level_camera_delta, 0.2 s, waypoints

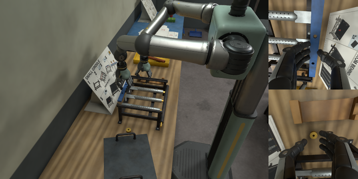R 64 865 1225, 0 100 0, 98 0 -21, 34, tips 0 -27 145, 23 25 147, 0 25 147, -23 25 147. L -67 796 1028, 6 100 -2, -97 6 24, 17, tips 0 20 144, 23 -15 146, 0 -15 146, -23 -15 146. Base. Camera 933, 0 62 79, 100 1 0

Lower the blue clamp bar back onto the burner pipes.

R499511499500500500499t500499500i500500500m500500500r500500500 L508504498500500500485t500462476i500526486m500517493r500525487 B500500500
